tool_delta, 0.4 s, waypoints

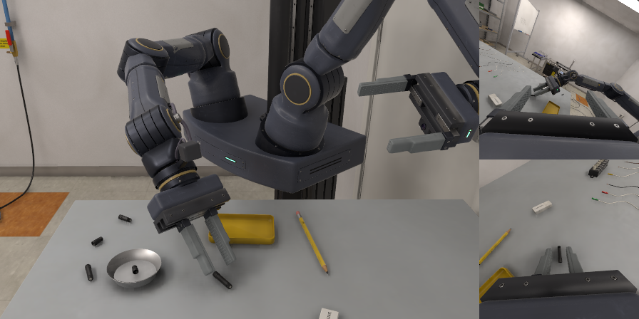R -32 413 537, 46 67 -58, -78 0 -63, 28. L 205 221 625, -99 7 -16, -17 -39 90, 110. Camera 447, 0 42 91, 100 0 0

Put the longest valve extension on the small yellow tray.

R491500516 L500500500500500500500
